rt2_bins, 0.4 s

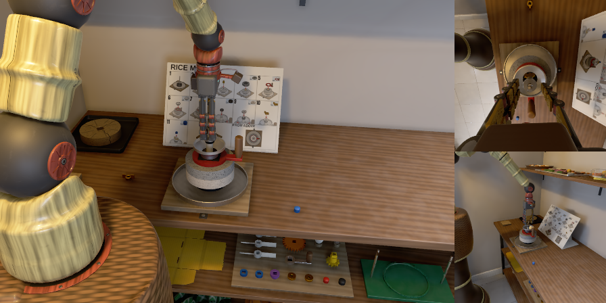R 592 -296 216, 0 0 -100, 98 -21 0, 52. Base. Camera -502 -225 840, 84 -9 -54, -11 -99 1

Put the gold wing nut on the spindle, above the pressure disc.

0 138 167 164 128 128 128 163 128 128 128
